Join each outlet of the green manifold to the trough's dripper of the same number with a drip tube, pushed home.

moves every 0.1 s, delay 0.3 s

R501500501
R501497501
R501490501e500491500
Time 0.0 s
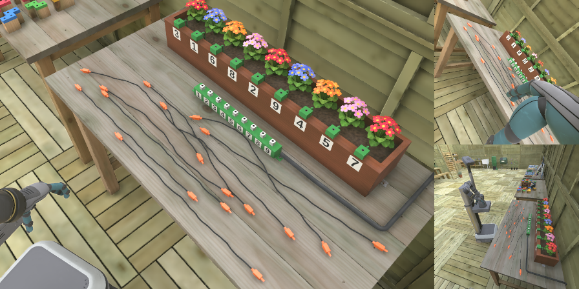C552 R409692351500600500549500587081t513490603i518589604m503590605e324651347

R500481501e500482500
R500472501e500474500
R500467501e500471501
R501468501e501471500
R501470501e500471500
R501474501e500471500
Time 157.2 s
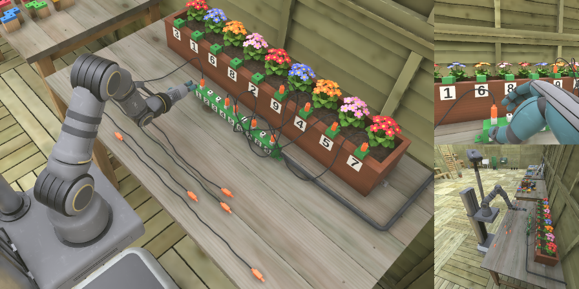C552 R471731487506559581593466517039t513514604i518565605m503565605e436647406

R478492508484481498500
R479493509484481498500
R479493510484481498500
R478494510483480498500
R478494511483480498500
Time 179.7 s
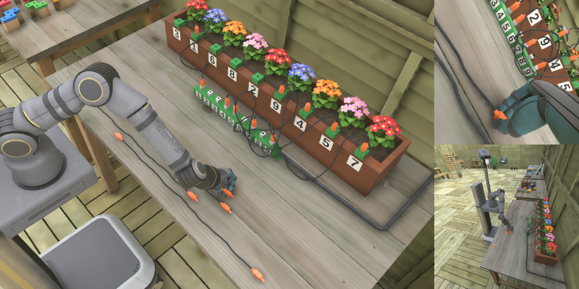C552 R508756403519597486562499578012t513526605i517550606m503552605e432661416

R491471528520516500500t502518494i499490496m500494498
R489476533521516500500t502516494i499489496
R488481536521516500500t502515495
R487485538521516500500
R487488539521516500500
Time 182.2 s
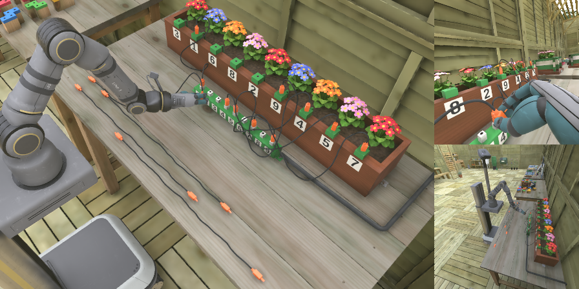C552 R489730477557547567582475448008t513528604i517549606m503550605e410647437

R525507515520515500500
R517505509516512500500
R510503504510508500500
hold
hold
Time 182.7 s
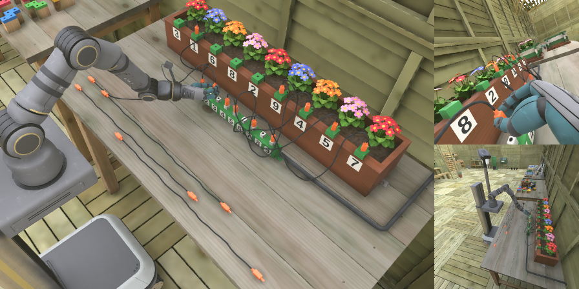C552 R498731487570530565570491429008t513528604i517549605m503550605e415658444

hold
hold
R500509499504500499500
R500518498507500499500
R500521498
R501517498504500499500
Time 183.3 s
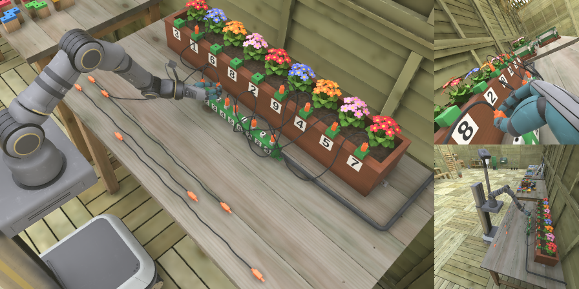C552 R501732488574525562565498424008t513528604i517549605m503550605e416661445

R501513499
R500512499
Rt501515495
hold
hold
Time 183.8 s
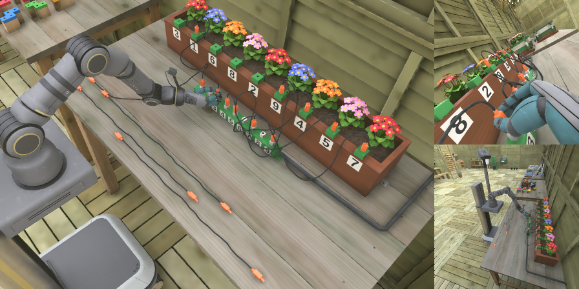C552 R501738488575520564565502424008t513528604i517549606m503550605e418666447

hold
R500505501496500498500t501522491i499484493m501492496
R500508501493500495500t502527487i499480491m501490495
R500511502493500495500t502528486i499479490m501489495
R499513502494500496500i500479490
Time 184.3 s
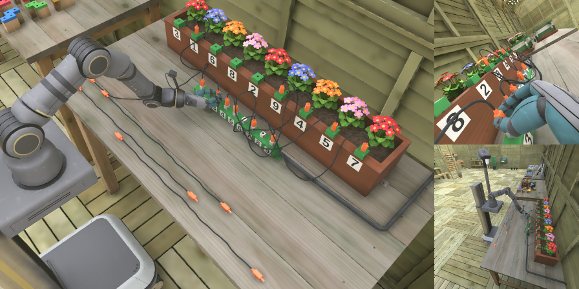C552 R501740488575519564564502424008t513528604i517549606m503550605e419668447

R499514503496500498500
R499515503497500499500
R498514505497500499500
R498514506t501527487m500490496
R497513506
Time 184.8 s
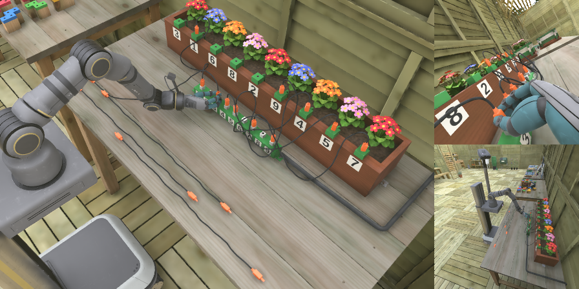C552 R500742488576519562564493424007t515530604i519549606m504550605e419672450

hold
R499504503500499503500
R502498499502499505500
R502495498505499507500
R502494498508500508500
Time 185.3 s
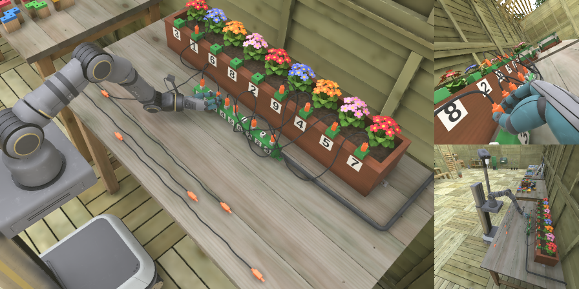C552 R500743488577518561563489423006t520533603i519552606m504551606e419675451

R502495498
hold
R501497499502500501500
Rt502526486i498478490
hold
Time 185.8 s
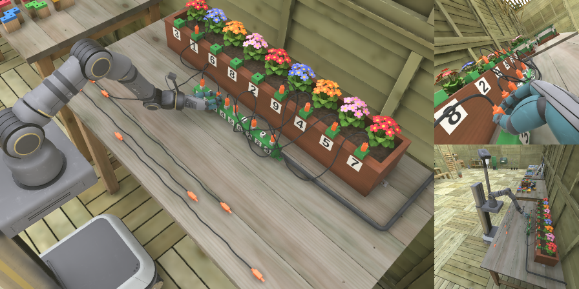C552 R500742488575520563564499423007t517532604i518551606m503551606e419670449

hold
Rt501514494i499489496m500494497
Rt500501500i499500500m500501500
Rt500499500i500501500
R500498499t500499500i500502500m500502500
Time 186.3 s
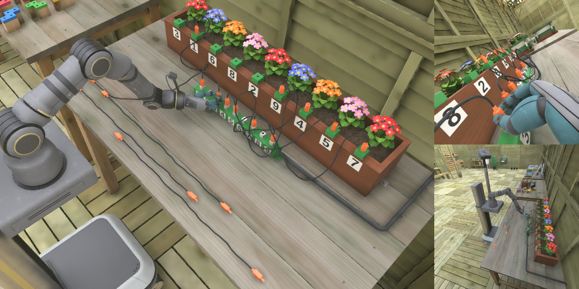C552 R501742488575520563564501423007t516531604i519550606m503551606e419670448

Rt501499500i500502500m500502500
Rt501498500i500503500m500503500
Rt500492500i500508499m500507499
Rt498484500i500512499m500512499
Rt497487500
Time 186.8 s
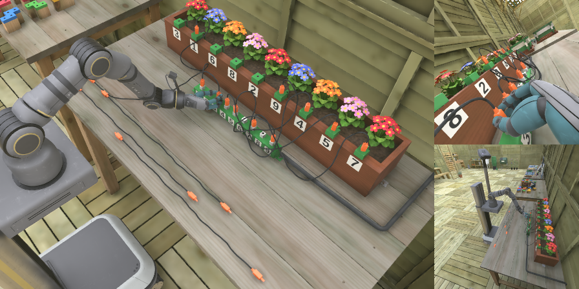C552 R501741488575519563564500423012t515528604i518553606m503553606e419669448

Rt498492500m501506500
hold
hold
Rt499500500
hold
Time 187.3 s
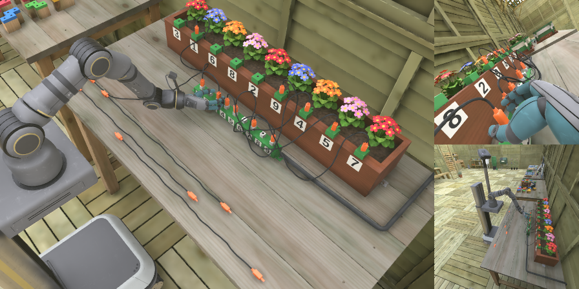C552 R501742488575519563564500423037t514515604i518564605m503565605e419669448

R500500499
R499500499
R496498496
R491496492
R483492485498499501500
R474488478495499503500
R468483473490498505500
R465479470486496508500
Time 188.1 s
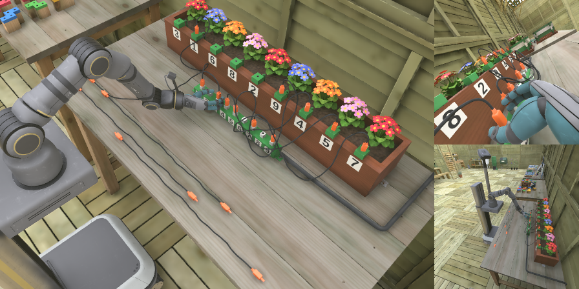C552 R500741487575520563564500423039t513514604i518566605m504565605e419668448

R461479475482494511500
R457481484481493513500
R453486497480491513500
R451490507481490514500
R451494515481488514500
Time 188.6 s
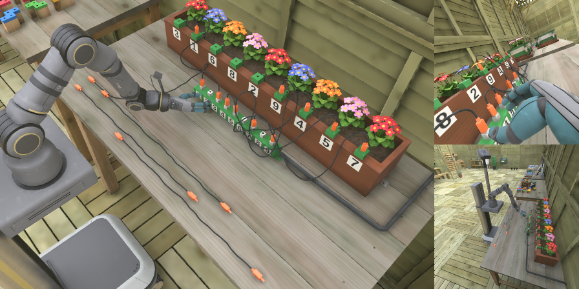C552 R487735477571534562567495426039t513514604i518566605m504565605e412653442

R452496519482487514500
R453498522483485514500
R454499524485484514500
R455500525486483513500
R455500525487481512500
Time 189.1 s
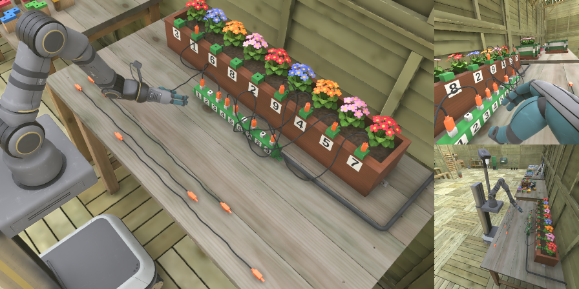C552 R470732478556559559577490437039t513514604i518566605m504565605e400640435

R455501525488480512500
R455501525490479511500
R455501525491478510500
R455501525492477509500
R455500525493476508500
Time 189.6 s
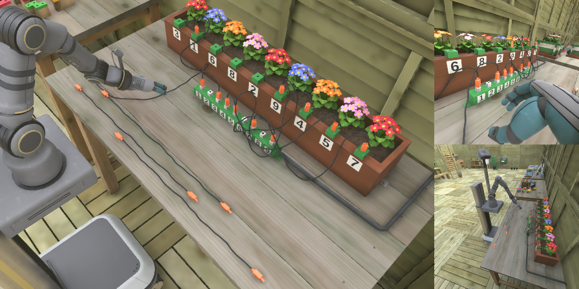C552 R450733487531578554590494458039t513514604i518566605m504565605e392635431

R455501525493476507500
R455501525494476505500
R455501526495475504500
R455502525495475503500
R455503525496475502500
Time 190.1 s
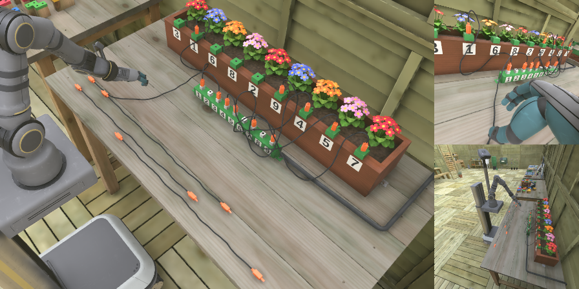C552 R429734498502587548600503491039t513514604i518566605m504565605e388633428

R454504525496475500500
R454506525497475499500
R454510525497474498500
R456515523497474497500
R459520521497475496500
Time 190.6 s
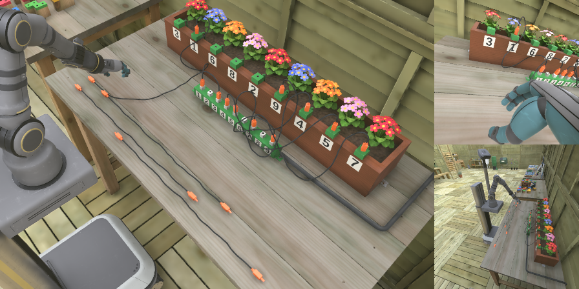C552 R412735506485590541598506521039t513514604i518566605m504565605e386633429

R463527518497475495500
R470529514498476494500
R480527509498477494500
R488519505499482495500
hold
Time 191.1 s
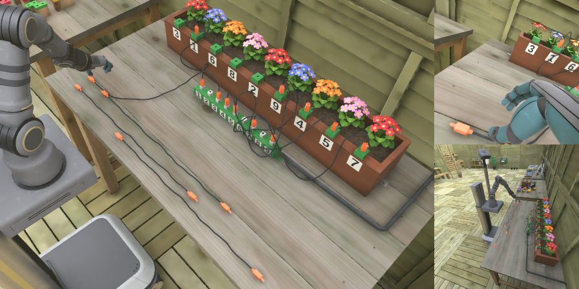C552 R394740515477593529585504553039t513514604i518566605m504565605e386637437

hold
hold
hold
hold
hold
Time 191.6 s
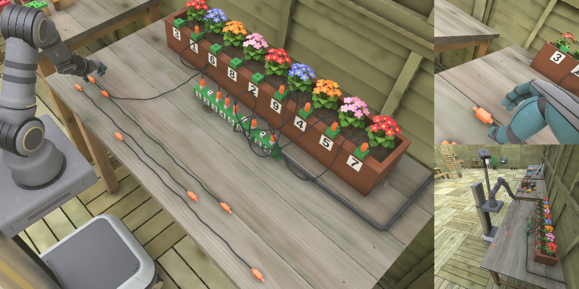C552 R387749518477595521569500573039t513514604i518566605m504565605e389641443

hold
R502500499
hold
hold
R501499499
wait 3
R495505506500501500500t500503500i500497500m500497500
R489510511500503500500t500505500i500495500m500495500
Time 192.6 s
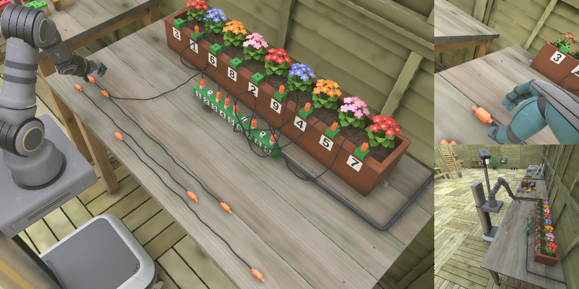C552 R387749518477595521568500573039t513514604i518566605m504565605e389641443

R487515513500505500500i500495500
R489516510500505500500t500504500i500495500m500495500
R494515506500504500500t500504500i500495500m500495500
R497514503i500495500m500495500
R499509501t500504500i500494500m500495500
R500505500t500504500i500494500m500495500
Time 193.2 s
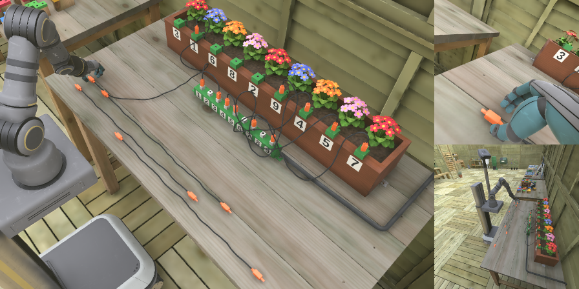C552 R383753521478595522571500570030t513518604i518560605m504560605e388645448

Rt500504500i500494500m500496500
Rt500504500i500494500m499496500
Rt500504500i500494500m499496500
Rt500504500i500494500m500496501
Rt500499500i499499500m500496501
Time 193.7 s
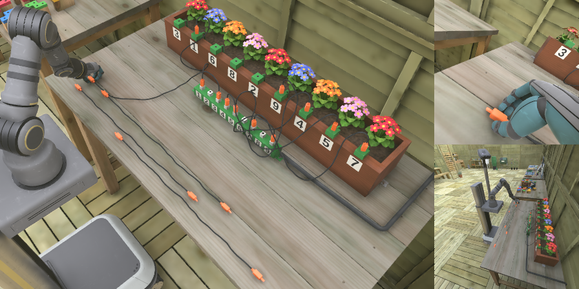C552 R383756522479595523573500569018t513523604i518553606m504554605e388647450

Rt500499500i499499499m500496501
R499501498m500495500
R499493498499499499500
R501482499499497496500t500503499i500498499m500501500
R508467500498494490500t500510497i500494498m500500499
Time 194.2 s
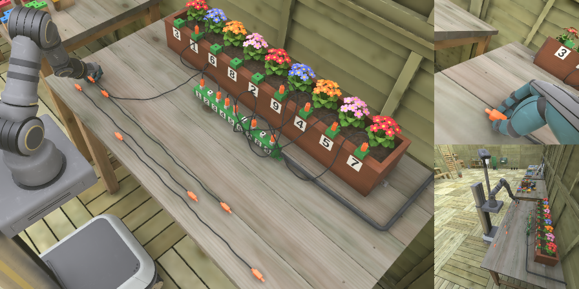C552 R383756523479595523573499569012t513524605i518548606m504549605e388647450

R517455500498490484500t501515496i500492497m500498498
R526451501497488480500t501513496m500496498
R534452501496487479500t501512497
R540456502496486478500t501511497
R544460502496486478500
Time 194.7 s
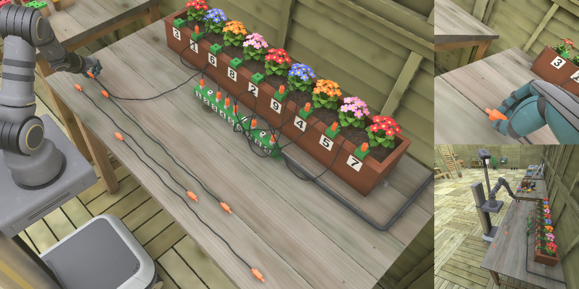C552 R384750522484597521570496571010t513525604i518547605m504548605e385642446

R548463501496486477500
R550465501496486477500
R551467501496486477500t502513496i499491497m500495498
R551468501496486478500t502514496
R551468501496486478500t502516495i499489496m500494498
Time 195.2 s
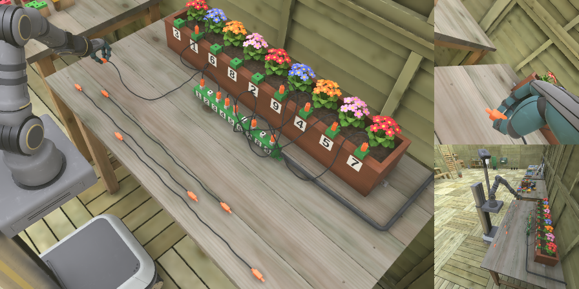C552 R399732523510598516552481583009t513526604i518547605m503548605e383635436

R551468501496486478500
R552469502497486477500m501495497
R552470502497487477500
R552472507497487477500
R551474512496486478500
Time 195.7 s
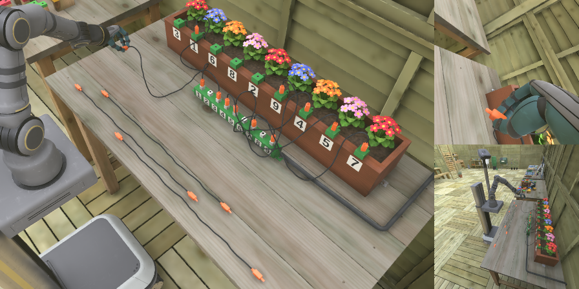C552 R419719524537592515527473592008t513526604i518546605m503547605e384633431

R549479521496486478500
R547483529496486478500
R542490538496486478500
R537496544497486477500
R531503549497486477500
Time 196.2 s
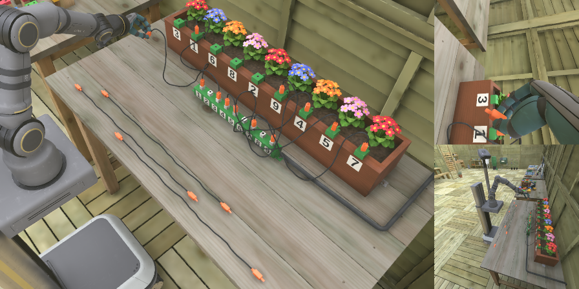C552 R440707527560577521501473596008t513526604i519546605m504547605e390635431

R525508553497486477500
R521511554497486478500
R517512553497486478500
R513510543497487479500
R509508531497488481500
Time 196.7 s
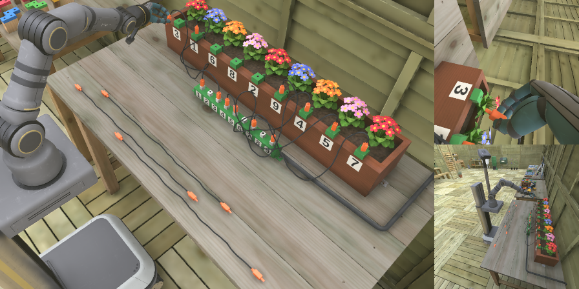C552 R457704546577555531473484595008t513526604i519546605m504547605e400645443

R506505518498491486500
hold
Rt502511497i498492497m500497499
hold
hold
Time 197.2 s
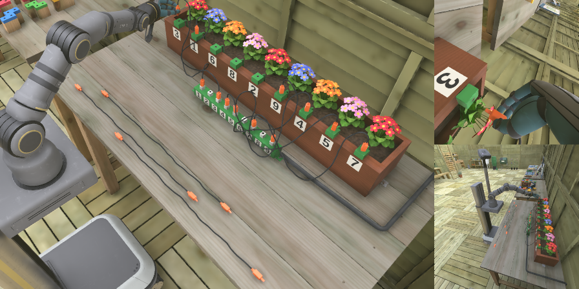C552 R463707563583535543455498589008t513526604i519546605m504547605e407660452

hold
hold
hold
R499499499
hold
